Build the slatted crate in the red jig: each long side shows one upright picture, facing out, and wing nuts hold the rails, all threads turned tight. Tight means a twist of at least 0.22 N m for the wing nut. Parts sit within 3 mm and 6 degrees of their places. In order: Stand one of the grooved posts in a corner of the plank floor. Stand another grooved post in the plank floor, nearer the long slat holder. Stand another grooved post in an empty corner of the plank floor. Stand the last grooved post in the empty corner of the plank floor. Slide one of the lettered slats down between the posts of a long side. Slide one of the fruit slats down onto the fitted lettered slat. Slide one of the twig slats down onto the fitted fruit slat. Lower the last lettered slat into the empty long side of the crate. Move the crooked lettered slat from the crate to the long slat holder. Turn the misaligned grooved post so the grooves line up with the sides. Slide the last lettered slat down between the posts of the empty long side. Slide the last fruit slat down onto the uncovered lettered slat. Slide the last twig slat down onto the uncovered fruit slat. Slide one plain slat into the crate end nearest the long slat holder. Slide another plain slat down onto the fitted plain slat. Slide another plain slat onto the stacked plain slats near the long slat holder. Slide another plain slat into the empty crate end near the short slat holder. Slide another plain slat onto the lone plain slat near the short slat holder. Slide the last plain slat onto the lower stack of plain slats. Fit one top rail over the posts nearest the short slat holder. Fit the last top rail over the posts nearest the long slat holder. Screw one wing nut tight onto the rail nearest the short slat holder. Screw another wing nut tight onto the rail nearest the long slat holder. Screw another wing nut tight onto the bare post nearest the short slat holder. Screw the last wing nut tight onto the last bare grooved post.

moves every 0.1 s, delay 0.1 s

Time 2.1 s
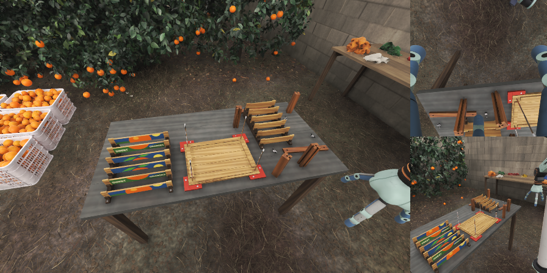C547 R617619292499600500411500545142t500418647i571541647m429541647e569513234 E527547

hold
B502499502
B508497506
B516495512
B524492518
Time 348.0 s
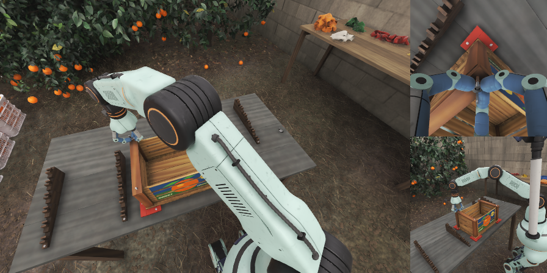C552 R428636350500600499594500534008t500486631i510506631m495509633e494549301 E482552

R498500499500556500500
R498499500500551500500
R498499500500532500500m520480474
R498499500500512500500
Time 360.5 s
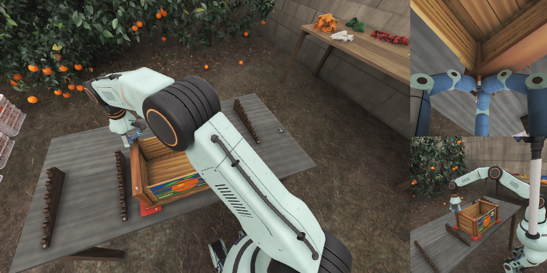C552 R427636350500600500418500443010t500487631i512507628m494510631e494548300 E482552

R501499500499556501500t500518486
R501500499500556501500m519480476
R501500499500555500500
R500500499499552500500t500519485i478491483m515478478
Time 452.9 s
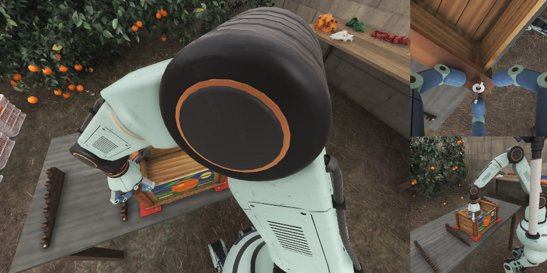C552 R446635298500600499543499410038t500473633i524514632m477513633e511520276 E482552

hold
R500500500501493500500t500505500i496498500m505498500
R500500500501486500500
R500500500500483500500i496498500
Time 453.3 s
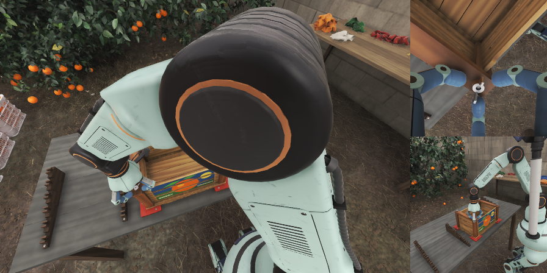C552 R446635298500600500553500415032t500477633i521512632m480512633e511520275 E482552

R500500500500483500500t500503500i496497500m504497500
R500500500500489500500t500503500i496497500m504497500
Rt500503500i496497500m504497500
Rt500503500i496498500m505498500
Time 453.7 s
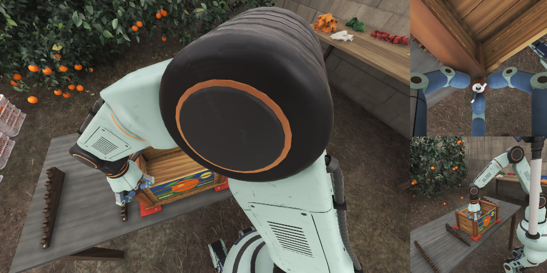C552 R446635298500600500566500425022t500480633i517509632m484509633e511520275 E482552

R500500500500504500500t500504500i496498500m505498500
R500500500500524500500t500504500i496498500m505497500
R500500500500546500500t500504500i496498500m505497500
R500500501500555500500t500505500i496498500m505496499
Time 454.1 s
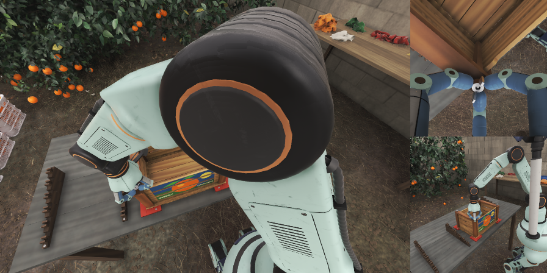C552 R446635298500600500546500411015t500484633i513508633m488509634e511520275 E482552

R500501501500557500500t500500499i496498500m505495499
R500501501500558500500t500499499i500499500m505494498
R500501501500558500500t500501499i499499499m501496498
R500501501500557500500t500510495i490494492m510491490
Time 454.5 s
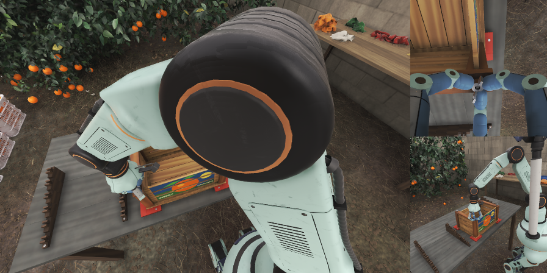C552 R446635298500600500453500412012t500484633i512506633m490508635e511520276 E482552

R501501501500557500500t500517489i481489483m519486481
R501500501499558500500t500521484i475486475m524483472
R501500501499558500500i476486476m523482474
R501500501500557500500t500519485
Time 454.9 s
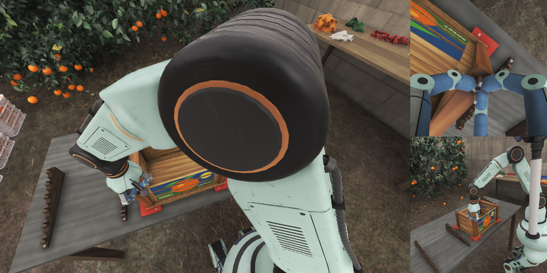C552 R446635298501600499403501477009t500487632i511506632m492509633e511520276 E482552

R501500500500557500500
R501500500500558500500
R501500500500558500500
R501500500500557500500
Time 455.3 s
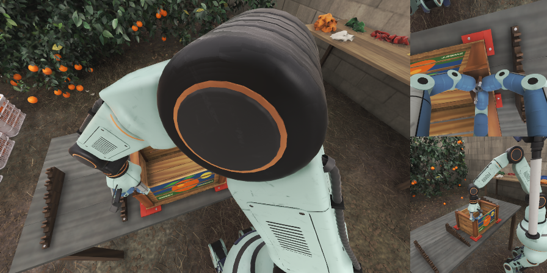C552 R446635298501600500419501559009t500487632i511506632m492509633e511520276 E482552

R501500499500557500500
R501500499500557500500
R501500499500558501500
R501500499500557501500
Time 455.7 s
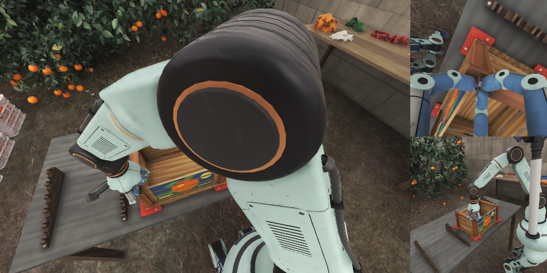C552 R446635298501600499491501600009t500487632i511506632m492509633e511520275 E482552

R500500499500557500500
R500500499500558500500
R500500499500558500500
R500500499500558500500
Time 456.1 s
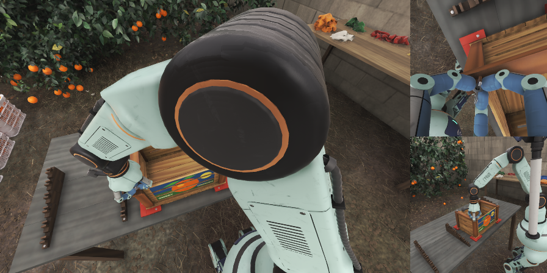C552 R446635298500600499570500572009t500487632i511506632m492509633e511520276 E482552

R499500499500558500500
R499500499500558500500i475487476m522480474
R499500499500554500500
R499500500500534500500
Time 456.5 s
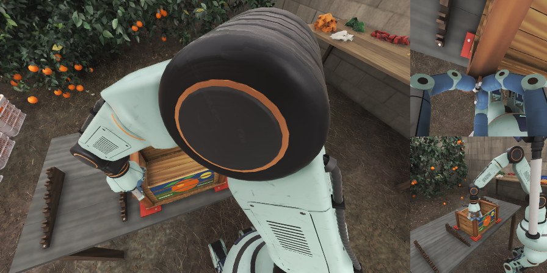C552 R446635298500600499600500496009t500487632i511506632m492509633e511520276 E482552

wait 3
Rt500510493i486493489m513489488
Rt500501500i499500500m501500500
Rt500498500i502501500m498501500
R499500500t500495500i504502500m496502500
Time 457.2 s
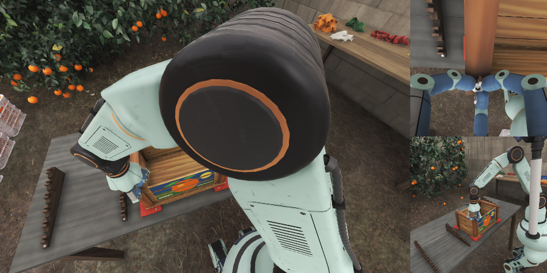C552 R446635298500600499599500486010t500486633i511507632m492510634e511520276 E482552

Rt500489501i509505500m488504499
Rt500486500i513507500m484505499
Rt500491500i509505500m483505498
Rm487502499
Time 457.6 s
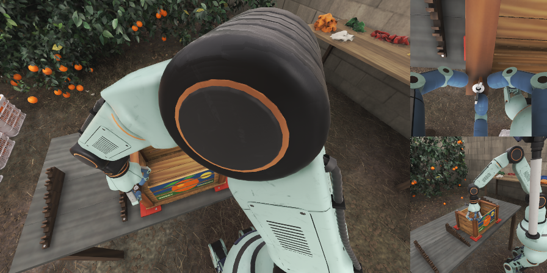C552 R446635298500600499599500486037t500473633i522513632m478515632e511520276 E482552

Rm497499500
Rt500501500m502498501
Rm504498501
hold
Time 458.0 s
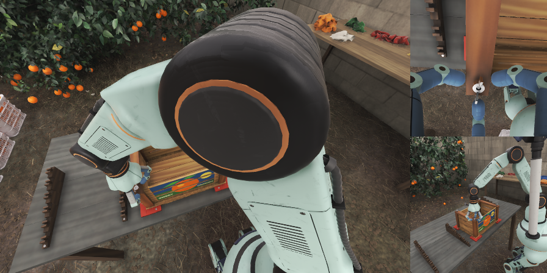C552 R446635298500600499599500486039t500473633i523513632m475515632e511520276 E482552

Rm502499500
hold
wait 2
R500500500500488500500
R500500500500467500500
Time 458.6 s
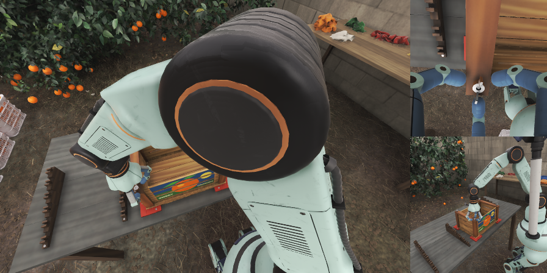C552 R446635298500600499600500493037t500474633i523513632m477513633e511520276 E482552

R500500500500452500500
R500500500500446500500
R500500500500445500500
R500500500500446500500
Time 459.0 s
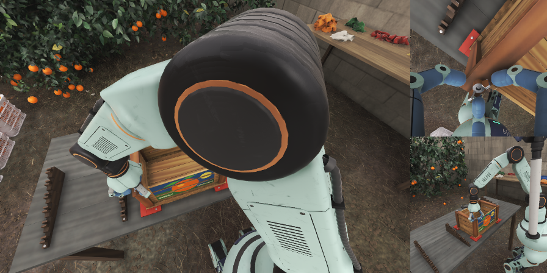C552 R446635298501600499583500556037t500474633i523513632m477513633e511520276 E482552

R500500500500446500500
R500500500500446500500
R500500500500446500500
R500500500500445500500
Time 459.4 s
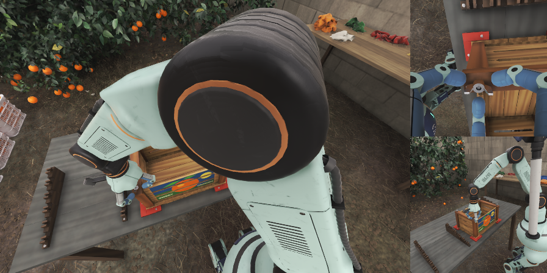C552 R446635298501600500507500600037t500474633i523513632m477513633e511520276 E482552

R500500500500445500500
R500500500500446500500
R500500500500446500500
R500500500500445500500
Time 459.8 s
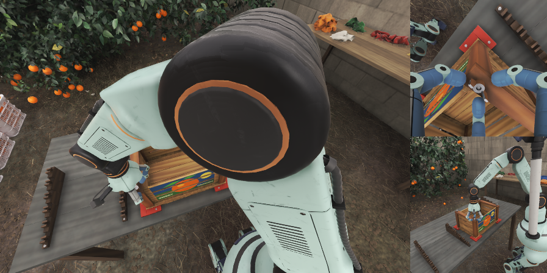C552 R446635298501600500431501573037t500474633i523513632m477513633e511520276 E482552

R500500500500446500500
R500500500500446500500
R500500500500446500500
R500500500500446500500
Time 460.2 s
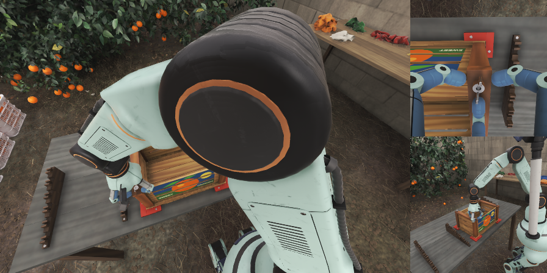C552 R446635298500600500400500510037t500474633i523513632m477513633e511520276 E482552

R500500500500446500500
R500500500500445499500
R500500500500445499500
R500500500500446500500
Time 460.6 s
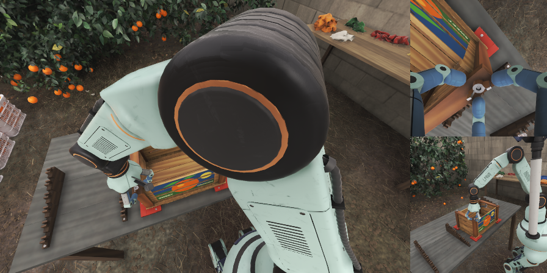C552 R446635298501600499432500427037t500474633i523513632m477513633e511520276 E482552

R500500500500446501500
R500500500500446500500
R500500500500445500500
R500500500500446500500
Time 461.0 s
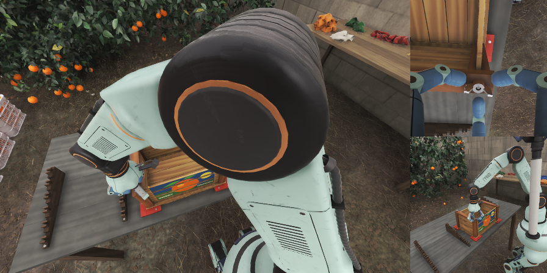C552 R446635298501600499506499400037t500474633i523513632m477513633e511520276 E482552

R500500500500458500500
R500500500500479500500
hold
hold
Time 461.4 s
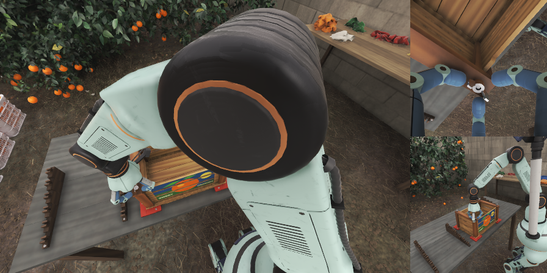C552 R446635298501600499544499410037t500474633i523513632m477513633e511520276 E482552

R500500500500493500500t500505500i496498500m504498500
R500500500501486500500
R500500500501484500500i496498500m504498500
R500500500500485500500t500503500i496498500m504497500
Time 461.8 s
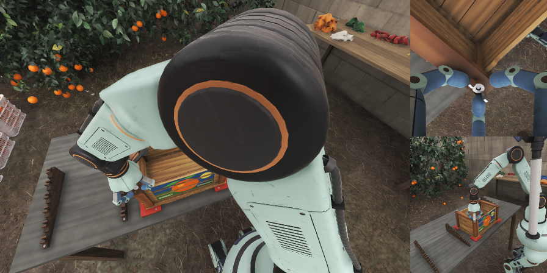C552 R446635298501600500558500418029t500478633i520511632m480512633e511520275 E482552

R500500500499490500500t500503500i496498500m504497500
Ri496498500m504497500
Rt500504500i496498500m504498500
R500500500500504500500t500504500i496497500m504498500
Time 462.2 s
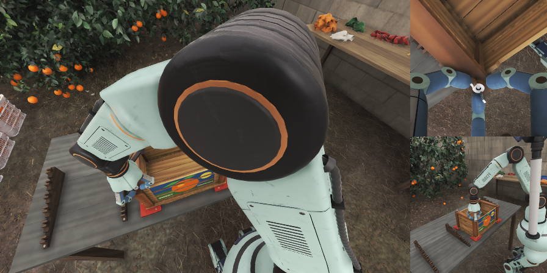C552 R446635298501600499565499424022t500481633i516509632m484509633e511520276 E482552

R500500500500524500500t500504499i496497500m505498500
R500500500500546500500t500505499i496497500m505498500
R501500500500556500500t500505499i498499500m505497500
R501500500501557500500t500505499i500500499m500500499
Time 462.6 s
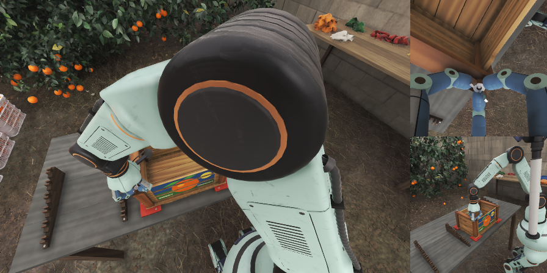C552 R446635298501600499524499403014t500484633i513507633m488507633e511520276 E482552

R501500500500557500500t500506499i500500499m500500499
R501501499500557500500t500506499
R501500499500558500500t500506499
R500500499500558500500t500506499
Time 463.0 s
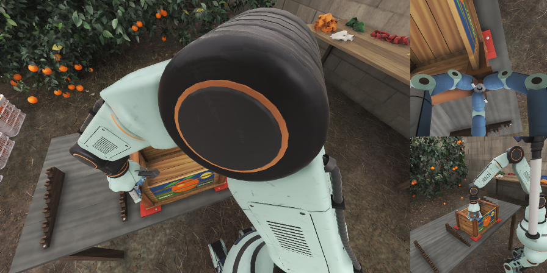C552 R446635298501600500442500418013t500487634i513508633m487507633e511520275 E482552

R500500499500558500500t500507499
R499500499500557500500t500505495i494497496m506497496
R499501498500558501500t500512490i484491488m516491488
R498501499500559501500t500519482i477486478m523487478
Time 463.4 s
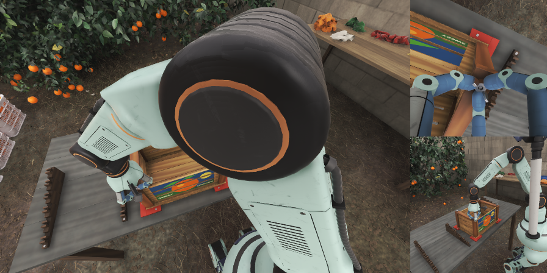C552 R446636298501600500400501502010t500489634i512507632m488506632e511520275 E482552

R498500499500558500500t500520482i476486477m524487477
R499500500500557500500t500520483
R498499500500558500500
R498499500500559500500
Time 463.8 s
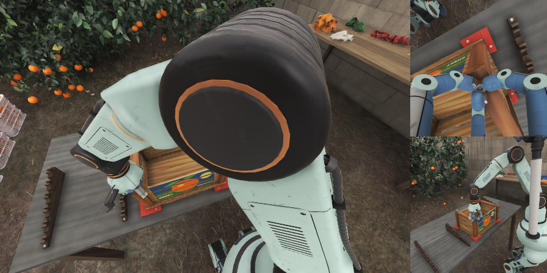C552 R446636298501600500437501577009t500489633i512507632m489506632e511520276 E482552

R499499501500558500500
R499499501500558500500
R499499501500558500500
R500499501500553501500
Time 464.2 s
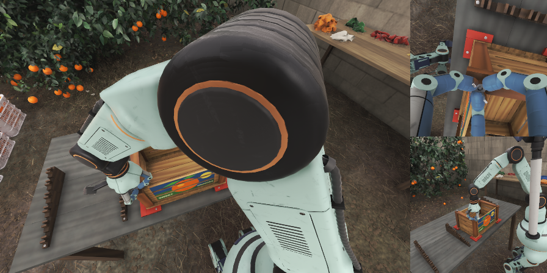C552 R446636298501600500518500598009t500489633i512507632m489506632e511520276 E482552

R500499501500534501500
R500499502500512500500
hold
R500499501500500500500
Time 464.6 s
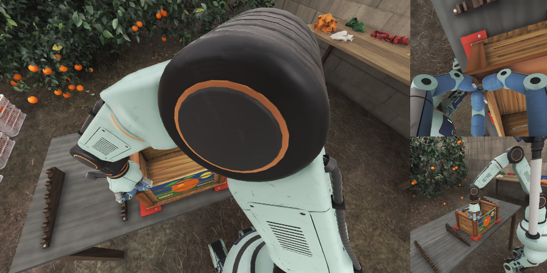C552 R446636298500600500547500588009t500489633i513507632m489506632e511520276 E482552

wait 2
Rt500515488i481489484m519490484
Rt500506496i493496495m507496495
Rt500499500i501500500m499500500
Rt500497500i503502500m497502500
Rt500495500i504503500m495503500
R500500501t500483500i513508500m487508500
Rt500482499i510506500m490507500
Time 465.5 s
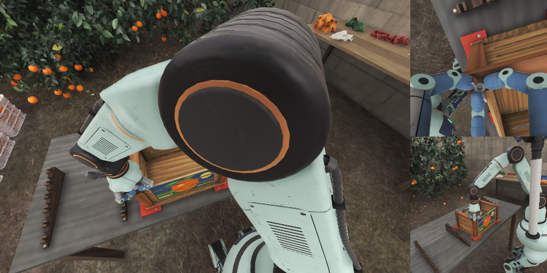C552 R446635298500600500547500588017t500485634i516509632m485508632e511520276 E482552

Rt500487499i506503501m493505501
Rt500497499
Rt500503499
Ri499500500
hold
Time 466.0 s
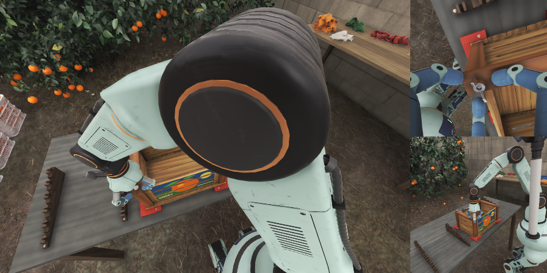C552 R446635298500600500547500588038t500473632i523513633m477513633e511520276 E482552

hold
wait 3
R500500500500496500500
R500500500500477500500
R500500500500457500500
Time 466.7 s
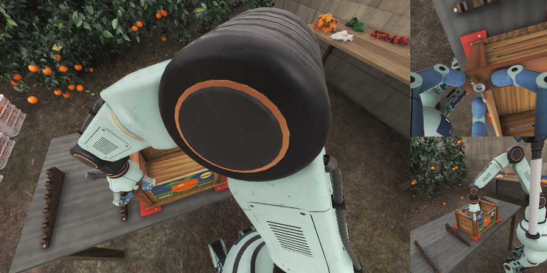C552 R446635298500600500541500591038t500473632i523513633m477513633e511520276 E482552

R500500500500448500500
R500500500500446500500
R500500500500447500500
R500500500500446500500
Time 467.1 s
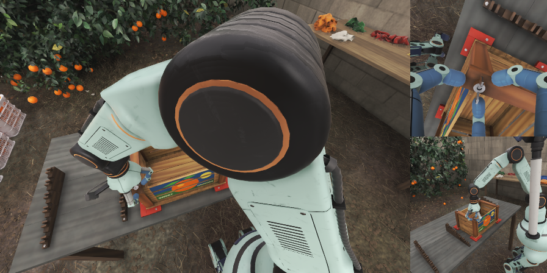C552 R446635298500600500457501590038t500473632i523513633m477514633e511520276 E482552

R500500500500445500500
R500500500500445500500
R500500500501446500500
R500500500501446500500
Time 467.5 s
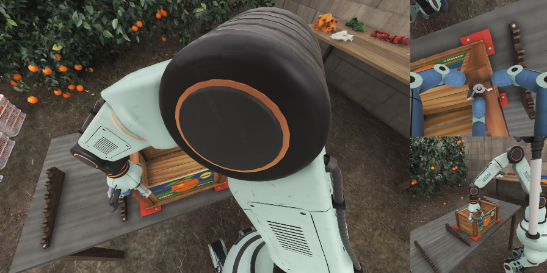C552 R446636298500600499408500540038t500473632i523513633m477514633e511520276 E482552

R500500500500446499500
R500500500500446499500
R500500500500446500500
R500500500500446500500
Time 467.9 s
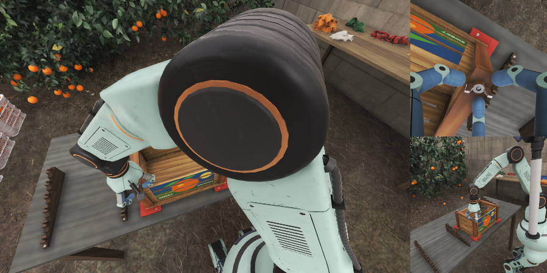C552 R446636298501600500408500461038t500473632i523513633m477514633e511520276 E482552

R500500500500446500500
R500500500500446500500
R500500500500446500500
R500500500500446500500
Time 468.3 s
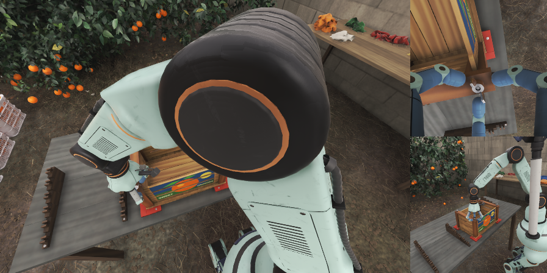C552 R446635298500600499474499403038t500473632i523513633m477514633e511520276 E482552

R500500500501445500500
R500500500501446500500
R500500500500446500500
R500500500500450500500
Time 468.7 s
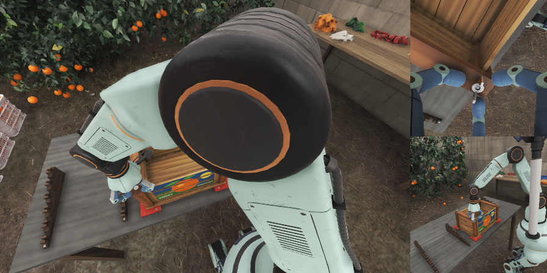C552 R446635298500600500553500415038t500473632i523513633m477514633e511520276 E482552

R500500500500468500500
hold
hold
R500500500500500500500
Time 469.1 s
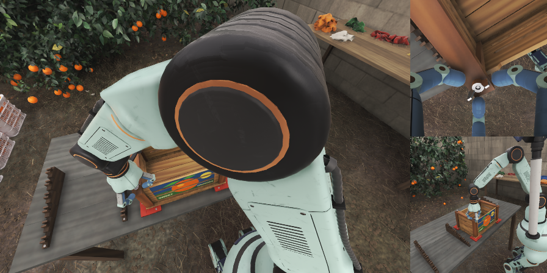C552 R446635298500600500575500434038t500473632i523513633m477514633e511520276 E482552

hold
Rt500504501i495497500m505497500
R500500501500502500500
R500500501500504500500t500504501
R500500500500505500500t500504500i495497500m505497500
R500500500500505500500i499500500m505497500
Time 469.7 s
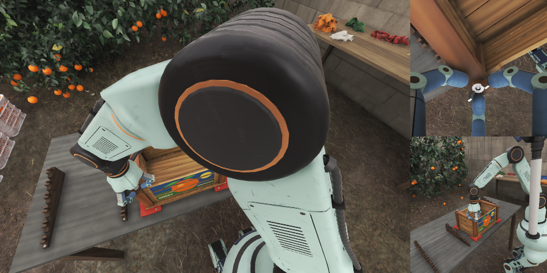C552 R446635298500600500571499430027t500478633i519511633m482511633e511520276 E482552

Rt500504500m505497500
Rt500504499m505497499
Rt500504499m505497499
R499500500500504500500t500504500m505497500
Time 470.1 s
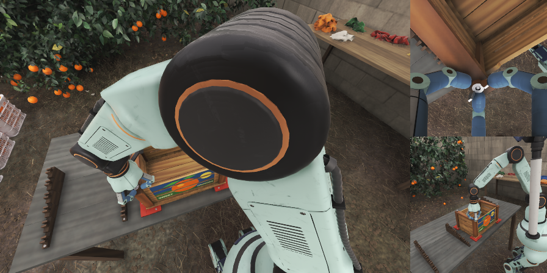C552 R446635298500600500570499428021t500482633i518511633m487508633e511520276 E482552

R500500500500523500500t500504500m499500500
R500500500500542500500t500504500m499500499
R500501501500552500500t500502500m499500499
R500501501500553500500t500506495i490493493m511492492
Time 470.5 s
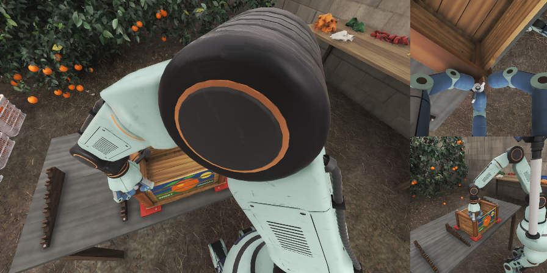C552 R446635298500600500534500406018t500485633i518511633m488509633e511520276 E482552

R500500500500554500500t500513490i480488485m520486484
R500500500500554500500t500517485i476485478m525483475
R501499500500555500500t500517487i482490485m523483476
R501499500500554500500t500518486i481490484m523482475
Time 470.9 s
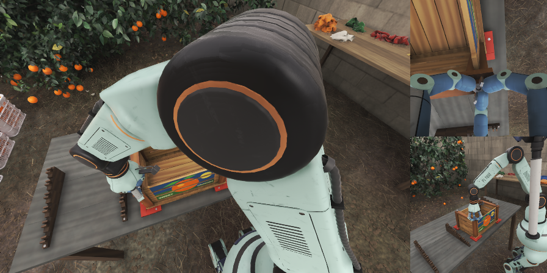C552 R446636298501600500447500416010t500487631i512506629m492509632e511520276 E482552

R501499500499554500500i480490484
R501500500499554500500m522481475
R501500500500554500500
R501500499500554500500
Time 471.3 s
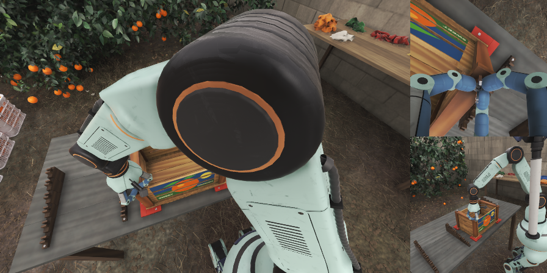C552 R446636298501600500404501470010t500487632i513505629m494510632e511520276 E482552

R501500499500554500500
R501500499500554500500i478492483m519479475
R500500498500554501500
R500500498500551501500i477494482m514476477
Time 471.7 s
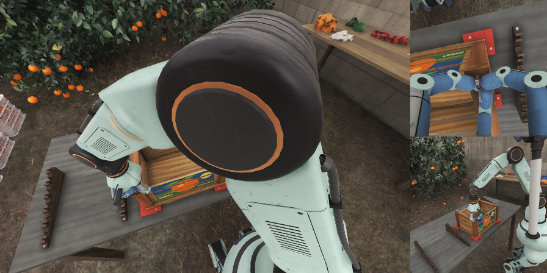C552 R446636298501600500417501556011t500487632i514503629m498512631e511520276 E482552

R500500499500532501500
R500500499500512501500i477495482m513474477
R500500499t500519484m506476484
Rt501518486i479496485m503477488
